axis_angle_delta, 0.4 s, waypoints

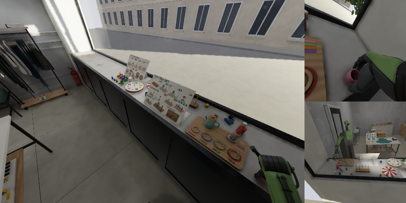R 474 -459 37, 0 0 -100, 30 -95 0, 48, tips 15 15 124, 24 78 125, 6 78 125, -10 40 67. Base. Camera 130 29 672, 73 26 -63, 34 -94 0

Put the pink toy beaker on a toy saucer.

position: 0.0 0.0 0.0; rotation: -0.93 0.13 -0.35 0.1; gripper: 3.2; thumb: 0.0 0.8 0.0; index: 0.0 -0.9 0.0; middle: 0.0 -0.9 0.0; ring: 0.0 0.0 0.0
base: 0.0 0.0 0.0
